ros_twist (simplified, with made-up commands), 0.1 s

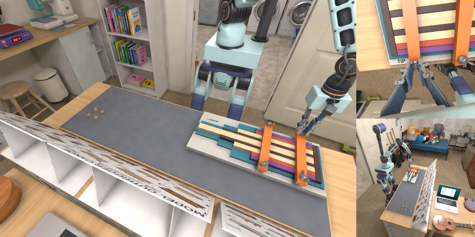R 333 399 93, 0 0 -100, 16 -99 0, 15. Base. Camera 949 151 610, -64 -31 -71, -42 91 -1

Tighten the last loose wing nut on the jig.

twist: {linear: {x: 0.000, y: 0.000, z: 0.000}, angular: {x: 0.02, y: 0.01, z: -0.17}}
gripper: {position: 0.000}
cmd_vel: {linear: {x: 0.000, y: 0.000}, angular: {z: 0.00}}
